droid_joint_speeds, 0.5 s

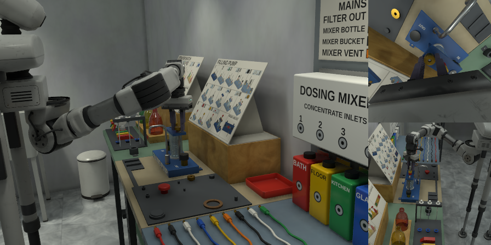R joints 39 110 -81 105 -68 93 17, 687 135 161, 0 0 -100, -77 63 0, 27. Torso joints 550. Base. Camera 315 -1135 485, 29 93 -23, 95 -31 -5

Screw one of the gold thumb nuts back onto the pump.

[0.00, 0.02, -0.01, 0.00, 0.01, -0.02, 2.20, 1.00, -0.002, 0.000, 0.000, 0.000]
